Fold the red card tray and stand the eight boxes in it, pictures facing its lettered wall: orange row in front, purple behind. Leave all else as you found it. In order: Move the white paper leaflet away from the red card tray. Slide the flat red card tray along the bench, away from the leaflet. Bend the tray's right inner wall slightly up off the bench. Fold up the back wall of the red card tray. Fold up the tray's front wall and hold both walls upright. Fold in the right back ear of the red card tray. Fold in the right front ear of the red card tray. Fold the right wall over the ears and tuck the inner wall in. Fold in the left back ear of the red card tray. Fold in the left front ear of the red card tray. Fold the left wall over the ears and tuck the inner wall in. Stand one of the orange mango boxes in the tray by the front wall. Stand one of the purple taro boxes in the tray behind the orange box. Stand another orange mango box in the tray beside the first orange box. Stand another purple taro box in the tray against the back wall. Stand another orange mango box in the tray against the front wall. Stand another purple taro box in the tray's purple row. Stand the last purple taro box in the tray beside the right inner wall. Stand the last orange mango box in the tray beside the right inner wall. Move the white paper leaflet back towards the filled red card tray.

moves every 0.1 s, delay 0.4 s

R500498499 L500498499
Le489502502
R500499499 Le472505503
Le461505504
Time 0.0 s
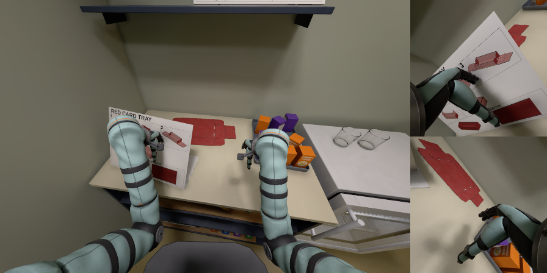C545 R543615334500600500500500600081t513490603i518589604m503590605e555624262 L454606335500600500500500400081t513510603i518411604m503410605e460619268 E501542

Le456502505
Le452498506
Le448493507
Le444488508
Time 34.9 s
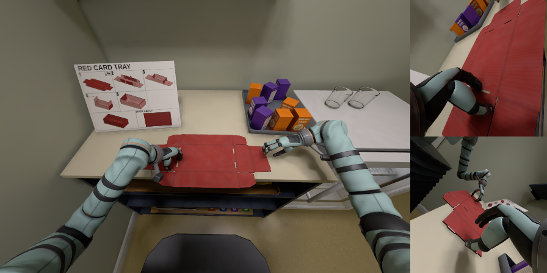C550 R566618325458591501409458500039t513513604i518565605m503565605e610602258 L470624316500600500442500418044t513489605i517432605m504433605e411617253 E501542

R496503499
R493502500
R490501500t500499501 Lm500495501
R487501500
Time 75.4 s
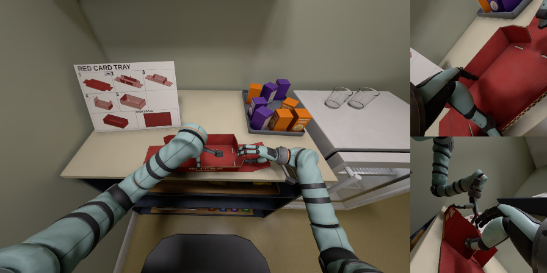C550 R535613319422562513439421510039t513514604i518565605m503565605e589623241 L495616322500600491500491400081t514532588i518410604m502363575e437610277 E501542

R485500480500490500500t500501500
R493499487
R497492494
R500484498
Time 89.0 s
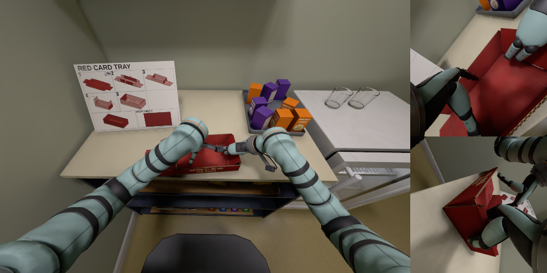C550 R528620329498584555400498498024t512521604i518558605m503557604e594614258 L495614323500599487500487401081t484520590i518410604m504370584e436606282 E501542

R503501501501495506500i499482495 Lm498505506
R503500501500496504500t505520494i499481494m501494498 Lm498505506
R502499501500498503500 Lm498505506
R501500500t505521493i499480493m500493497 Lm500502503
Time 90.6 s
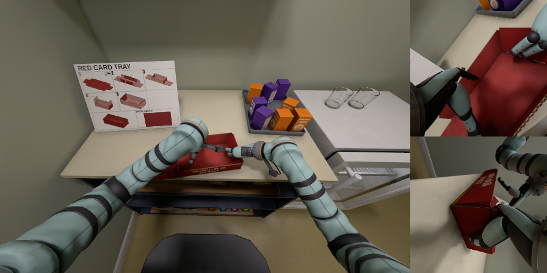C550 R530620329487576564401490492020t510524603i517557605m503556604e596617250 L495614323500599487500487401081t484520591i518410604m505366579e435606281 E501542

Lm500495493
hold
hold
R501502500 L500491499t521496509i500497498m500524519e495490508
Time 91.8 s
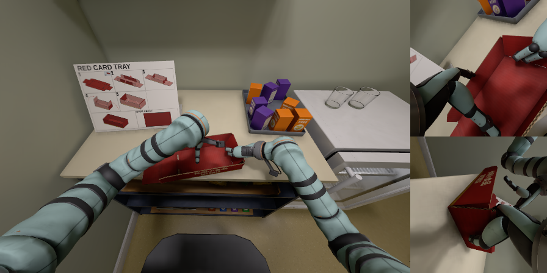C550 R531620329488576563401491491019t511524604i517556605m503555604e596616250 L495608322500599487500487401081t510527594i518396596m503391594e432597288 E501542

R499500499500507500500 L500502500504500500500e496499500
R499500499500507500500t509526489 L500502500504500500500e497501498
R499500499500507500500 L500501499504501500500
L500500499
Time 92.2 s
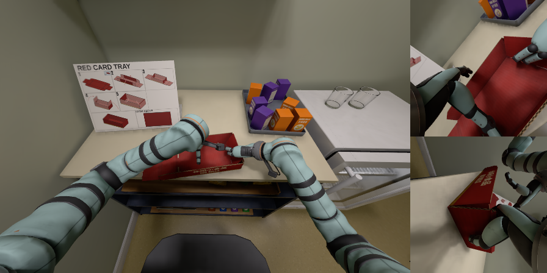C550 R531620329491576564400491496019t511524604i517556605m503555604e595617250 L495609323500600493500493400081t513531589i518390590m503390590e430597288 E501542

hold
R499500500
hold
Li502505505m500505506
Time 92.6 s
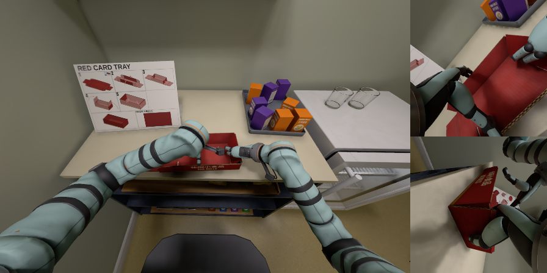C550 R531620329497576565401491506019t512524603i517556605m503555603e592619248 L495610324500600499499499400081t513531589i518390590m503389591e428597287 E501542

Li501505505m501503505
Li501505505m501501503
Li500506505m500497500
Li500506505m500496500
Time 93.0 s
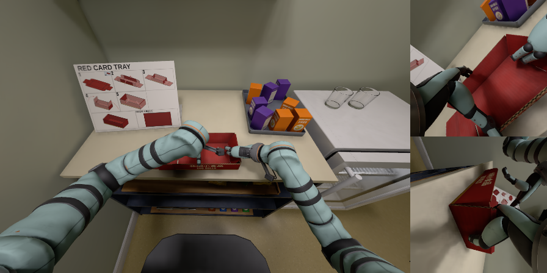C550 R531620329497576565401491506019t512524603i517556605m503555603e592619248 L495610324500600499499499400081t513531589i518390590m503389591e428597287 E501542

Li499506504m500496499
Li499506504m500496499
Li499506503m500495498
Li500507503
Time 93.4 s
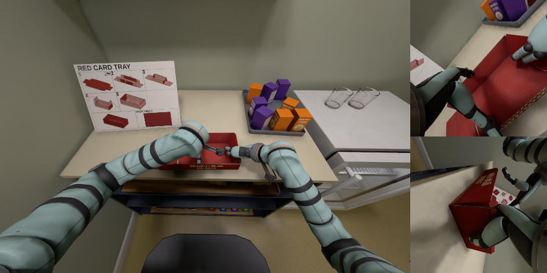C550 R531620329497576565401491506019t512524603i517556605m503555603e592619248 L495610324500600499499499400081t513531589i519397597m504390595e428597287 E501542

Lm500496498
Li500503501m500496498
Li500503501m500496498
Rt509525490i500480492 Li500503501m500496498
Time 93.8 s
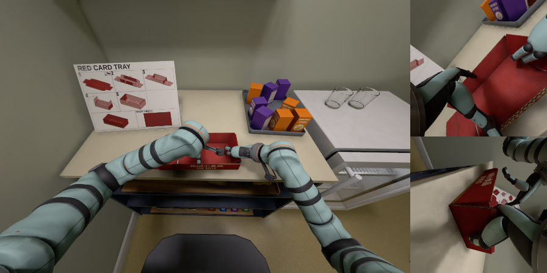C550 R531620329497576565401491506019t512524603i517556605m503555603e592619248 L495610324500600499499499400081t513531589i518405601m504384594e428597287 E501542

Rt507519493i500485494m501495498 Li500502501m500496498
Rt502507499i499495499m500498500 L500502499503499500500m500497498
R499502499499501500500t499500500i499501500m500501500 L501505498505498500500m500496497
Rt500499500i499501500m500502500 L501506498506498500500i500499500m500496497
Ri500501500m500502500 L500505500505500500500
L500502500i500498499m500498498
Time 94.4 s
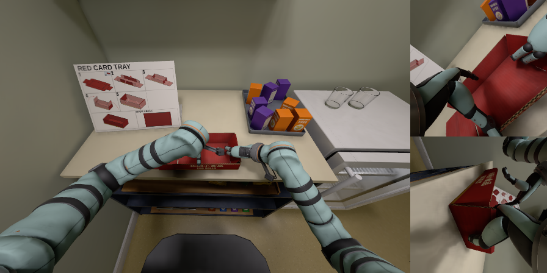C550 R531620329497576565401491506019t513524604i519556605m503554603e592619248 L495610324500600499499499400081t513531589i518411604m504377590e428597287 E501542

Ri500499500 Lm500499499
L500499501
L500499504i500500501
Rt501501499 L500499506499499500500i500501501
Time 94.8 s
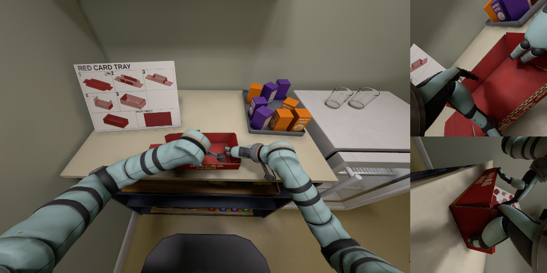C550 R531620329498576565401491507024t511521604i517559605m503557604e592619248 L496613324500600507501507400081t513531589i518410604m504372586e428599286 E501542

Ri500498499 L499500506497499500500
Ri500497499 L500502503494500500500i500499500
Rt502501500i500499500m500502501 L500504501492500500500
Rt502507500i500496500m500500501 L500504499492500499500
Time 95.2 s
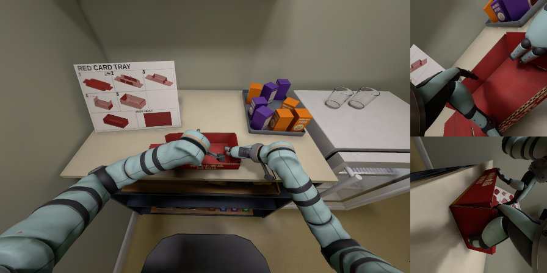C550 R531621329498576565401491507025t511521604i517560605m503557604e592619248 L496613325500600507501507400081t513531588i518409603m504371585e428599286 E501542

Rt502515497i500491498m501497499 L499504498493500499500
Rt502519495i500488497m501495499 L499503497495500500500m500505506
Rt502514496i500491498m500497499 L499502495m500509511
Rt502509498i500494499m500499500 L499501495m500513514
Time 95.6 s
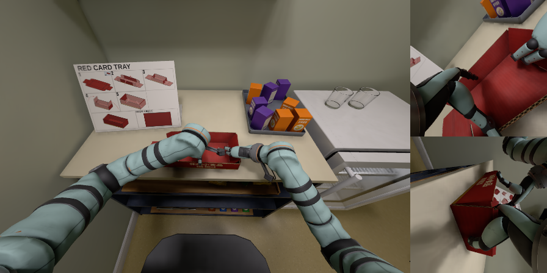C550 R531621329498576565401491507026t512520603i517559605m503558604e592619248 L496615326500600497501497400081t513531588i518409603m504369583e429598287 E501542

Rt501505499i500496499 Lm501513514
Rt501503500i500498500m500501501 Lm503513514
Rt501501500i500499500
Rt501501500
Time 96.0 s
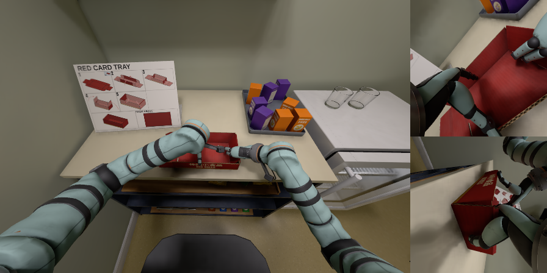C550 R531621329498576564401491507020t512524603i517557605m504556604e591619248 L496616326500600492501492400081t513531588i518409603m503367580e429598287 E501542

Rt501500500i500499500m500501500 Lm500498498
Ri500499500 Lm500496496
Ri500499500 Lm499496495
Ri500499500 L500502499500500500500
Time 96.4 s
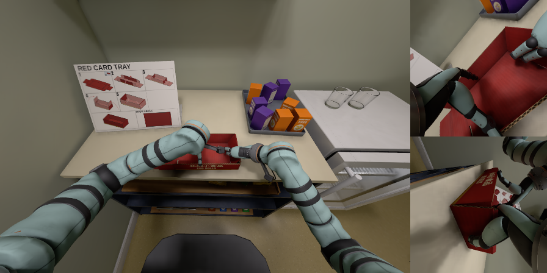C550 R531621329498576564401491507022t512522604i518558605m504557605e592619248 L496615325500600493501493400081t514532588i518409603m504373587e429598287 E501542

Rt499500500i500500499 L500502498501500500500m500499498
Rt500499500i500501500m500501500 L499503498501500500500m500497495
Rt500498500i500502500m500502500 L499503499
Ri500501500 L500502500
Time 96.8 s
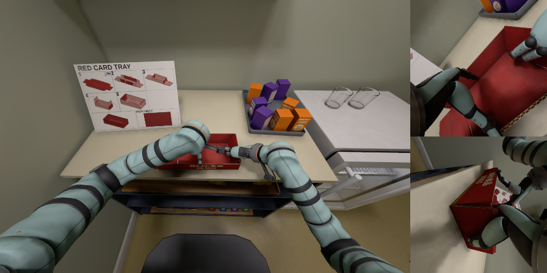C550 R530621329498576564401491507024t512521604i518558605m504558605e592619248 L496616325500600492501492400081t514532588i518409603m503368581e429598287 E501542

L500502502m501502503
L499502503m502503504
L499502503501500500500
Ri500499500 Lm502501501
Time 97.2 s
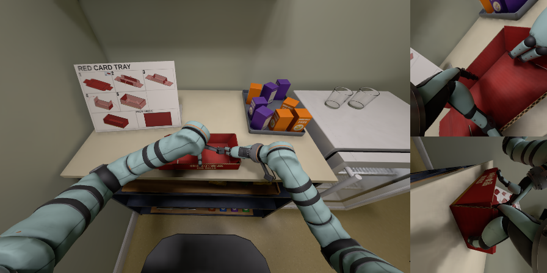C550 R531621329498576565401491507027t512520604i518560605m504559605e592619248 L496616325500600492501492400081t514532588i518409603m503366579e429598287 E501542

Lm502498498
Lm502496494
Ri500498500
Lm498502502
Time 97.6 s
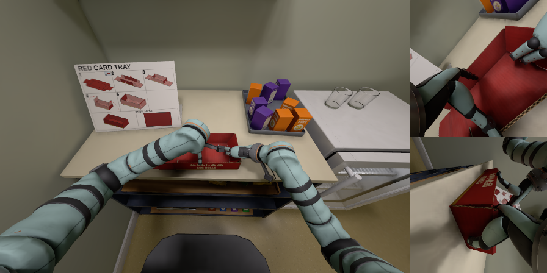C550 R531621329498576565401491507029t512519604i518561605m504560605e592619248 L496616327500600492501492400081t514532588i518409603m504368582e429598288 E501542

Lm498504506
hold
L499503500500500500500m498501501
L499503500499500500500m498500500
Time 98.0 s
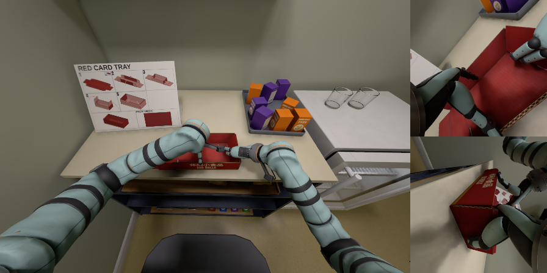C550 R531621329498576564401491507028t512519604i518561605m504560605e591619248 L496616327501600491501491400081t514532588i518409603m506365578e429598288 E501542

L499503500m498499498
Lm498498497
Ri500498500 Lm498498497
Lm499498497
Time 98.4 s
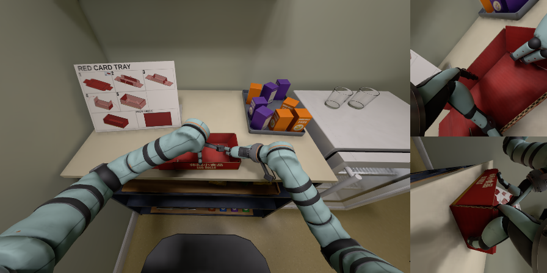C550 R530621329498576565401491507028t512519604i518561605m504560605e591619248 L496616327501600491501491400081t514532588i518409603m504368581e429597288 E501542

Lm501504506
Lm502505507
R500499500500499499500t501502501m500498501
R500499504498495496500t501504501i500499500m500496501 Lm502504505
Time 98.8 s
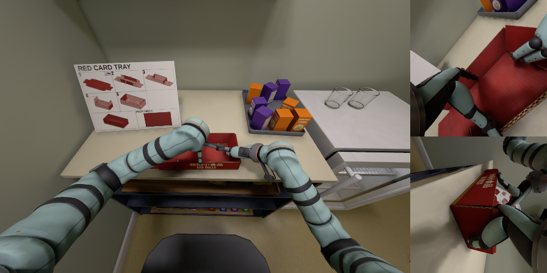C550 R531621329498576564401491507028t512519604i518561605m504560605e591619248 L496616327501599490501490401081t514532588i518409603m502365578e429597288 E501542

R501500507496491493500t501504500m500495500 Lm503506506
R502500505497493495500m500494500 Lm503507508
R502500501499496500500t501511497i500492498m500496498 Lm502509510
R502500500501497503500t502522492i499484495m500493496e500502496 Lm501509510
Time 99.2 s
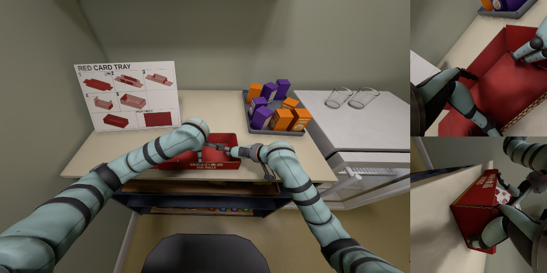C550 R531621330498577564400493505027t512520605i518560605m504559606e593618251 L496616327501599490501490401081t514532588i518409603m503368582e429597288 E501542

R502499500502496505500t503530487i499480493m500490495 Lm500510510
R501498499502496505500t503527488i499483494 L500503498
R501497499502496505500t503526488i500484494m500491497
R500495499502496506500
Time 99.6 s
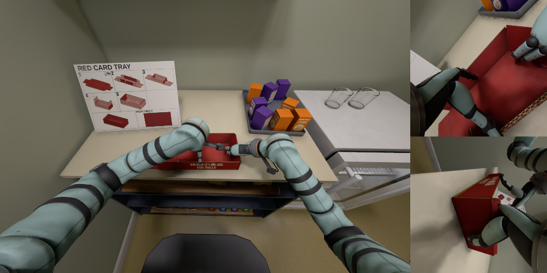C550 R531621331496579561400498497021t513524604i518559605m504555606e595615254 L496616327501599490501490401081t514532588i518409603m505371585e429597287 E501542

R500495499501496506500t502518493i500489497m501494498
R501495499500496504500t501519492
R501496499500497503500t501523490i499487495m501493497
R500497499501499501500t501525488i499485494m500492496
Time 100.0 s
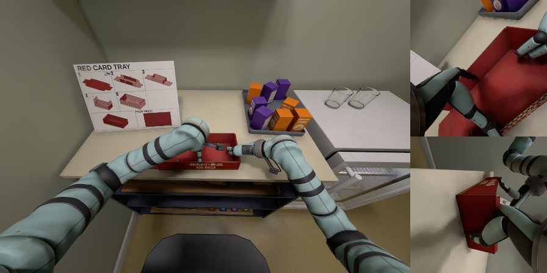C550 R532621331486576563401490490011t513529603i518553604m503552604e596616251 L496616327501600490501490400081t514532588i518409603m504373587e429597287 E501542

R500499499501501499500
R499500499500503496500t500524489i498484494m500490496
R499501499500504495500t499517493i498488496m500492497
R499501499501503497500t500520492i498487496m500492497
